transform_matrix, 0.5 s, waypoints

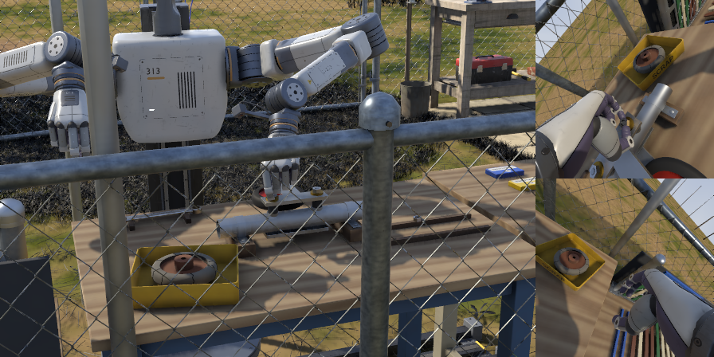R 609 -205 223, 0 0 -100, 100 0 0, 45, tips 15 17 124, 24 76 126, 6 77 125, -10 40 66, -21 39 59. L 589 178 102, 0 1 -100, -94 34 0, 4, tips 18 -33 106, 18 -60 108, 7 -45 63, -10 -42 57, -21 -41 52. Base. Camera 2090 -86 651, -94 16 -31, 17 98 -2
right matrix: 0.004 1.000 0.001 0.609 1.000 -0.004 0.001 -0.205 0.001 0.001 -1.000 0.223; gripper: 0.045; thumb: 0.015 0.017 0.124; index: 0.024 0.076 0.126; middle: 0.006 0.077 0.125; ring: -0.010 0.040 0.066; little: -0.021 0.039 0.059
left matrix: -0.337 -0.942 -0.001 0.589 -0.942 0.337 0.006 0.178 -0.005 0.003 -1.000 0.102; gripper: 0.004; thumb: 0.018 -0.033 0.106; index: 0.018 -0.060 0.108; middle: 0.007 -0.045 0.063; ring: -0.010 -0.042 0.057; little: -0.021 -0.041 0.052
base: 0.000 0.000 0.000

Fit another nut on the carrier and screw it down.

right matrix: -0.010 1.000 -0.003 0.609 1.000 0.010 -0.002 -0.205 -0.002 -0.003 -1.000 0.223; ring: -0.010 0.040 0.065; little: -0.021 0.039 0.058
left matrix: -0.893 -0.451 0.000 0.591 -0.451 0.893 0.001 0.176 -0.001 0.001 -1.000 0.102; gripper: 0.000; thumb: 0.018 -0.038 0.104; index: 0.019 -0.053 0.104; middle: 0.007 -0.044 0.063; ring: -0.010 -0.042 0.056
